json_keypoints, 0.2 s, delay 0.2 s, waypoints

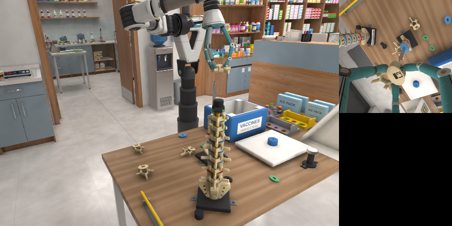R 631 -364 405, 22 -2 -98, -40 91 -11, 35, tips 0 -23 199, 21 12 199, -21 12 200. Base. Camera 1259 -1007 566, -78 52 -36, 56 83 -3
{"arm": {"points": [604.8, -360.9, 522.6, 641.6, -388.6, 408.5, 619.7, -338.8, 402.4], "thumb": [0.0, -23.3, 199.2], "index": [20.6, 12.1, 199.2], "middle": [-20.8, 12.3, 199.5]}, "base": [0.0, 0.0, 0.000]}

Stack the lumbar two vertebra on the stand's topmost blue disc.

{"arm": {"points": [602.9, -363.6, 513.1, 636.9, -384.6, 398.2, 620.9, -348.4, 393.8], "thumb": [0.0, -17.1, 197.8], "index": [13.3, 8.1, 197.2], "middle": [-11.3, 6.6, 196.8]}, "base": [-0.1, 0.4, 0.000]}
